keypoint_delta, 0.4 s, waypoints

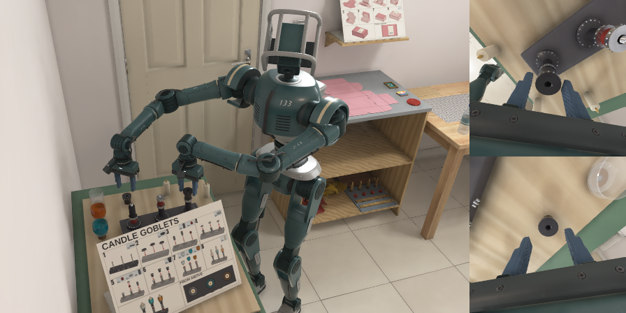R -403 1171 1495, 0 100 1, -95 0 32, 53. L -145 1112 1405, -1 100 2, -91 -2 42, 47. Base. Camera 2115, 2 56 83, 100 -3 0

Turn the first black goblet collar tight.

R500500500 L500500501499500443500499554 B500500500
